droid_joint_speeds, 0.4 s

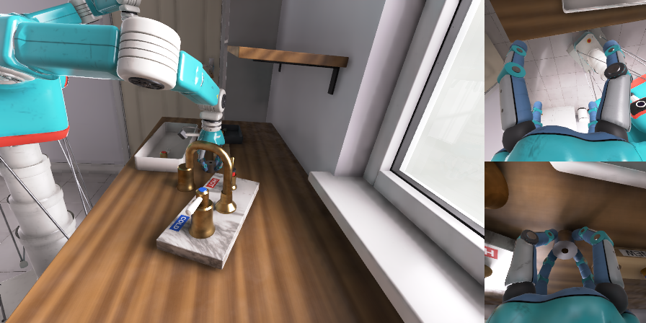R joints 72 77 -88 99 91 -66 23, 453 -405 21, 1 0 -100, 97 24 0, 34, tips 0 -24 124, 23 0 123, 0 24 123, -23 0 123. L joints 108 42 -70 95 -68 98 -11, 412 74 298, 0 0 -100, 0 -100 0, 126, tips 0 73 123, 73 0 123, 0 -73 123, -73 0 123. Torso joints 403. Base. Camera 46 -966 379, 63 64 -44, 74 -67 9

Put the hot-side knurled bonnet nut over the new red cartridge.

[0.00, 0.00, 0.00, 0.00, 0.00, 0.00, 0.00, 0.88, 0.000, 0.043, -0.022, -0.049, 0.000, -0.029, 0.000, -0.066, -0.031, 0.050, 0.000, -0.029, 0.00, 0.00, 0.00, 0.00, 0.00, 0.00, 0.00, 0.00, 0.000, 0.000, 0.000, 0.000, 0.000, 0.000, 0.000, 0.000, 0.000, 0.000, 0.000, 0.000, 0.000, 0.000, 0.000, 0.000]
